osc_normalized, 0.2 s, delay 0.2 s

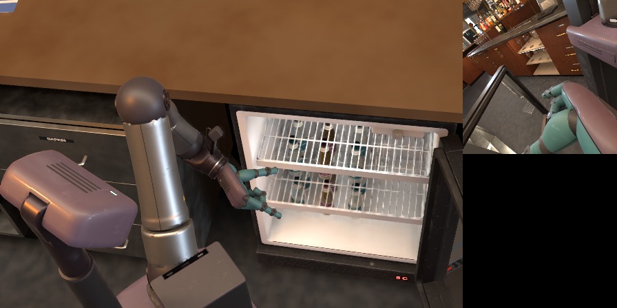R 167 -302 953, -41 -80 -43, -85 51 -13, 71, tips 15 -12 123, 15 105 124, 6 43 76, -10 40 67, -21 39 62. Camera -666 123 2336, 57 -23 -79, -53 -84 -13

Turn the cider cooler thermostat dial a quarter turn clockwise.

[-0.010, -0.191, -0.085, -0.073, 0.114, 0.140, 0.13, 0.001, 0.059, 0.000, 0.001, -0.071, 0.001, 0.000, 0.000, 0.000, 0.000, 0.000, 0.000, -0.005, 0.003, -0.008]
